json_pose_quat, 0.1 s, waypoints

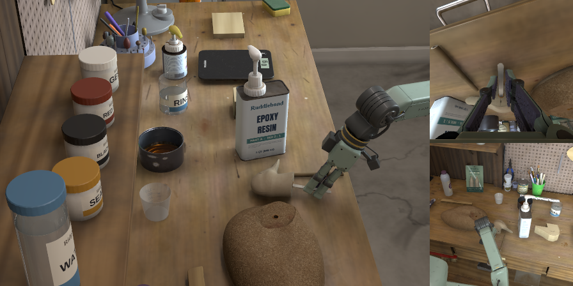R 641 -214 932, 45 -5 -89, 26 96 8, 16. Base. Camera 952 1031 1980, -5 -80 -59, -100 7 0
{"arm": {"position": [0.641, -0.214, 0.932], "rotation": [0.234, 0.140, 0.962, 0.008], "gripper": 0.016}, "base": [0.000, 0.000, 0.000]}

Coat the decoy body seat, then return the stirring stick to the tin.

{"arm": {"position": [0.652, -0.218, 0.931], "rotation": [0.263, 0.139, 0.955, 0.010]}, "base": [0.001, 0.000, 0.000]}
